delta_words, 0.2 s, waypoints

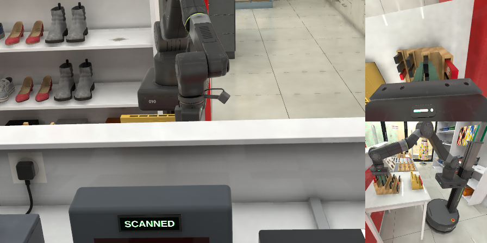R 0 634 1295, 0 100 0, -12 0 -99, 11. Base. Camera 751, -2 40 92, 100 5 0

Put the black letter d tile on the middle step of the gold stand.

R up 18 away 2 tipaway 0 close 4 B500500500
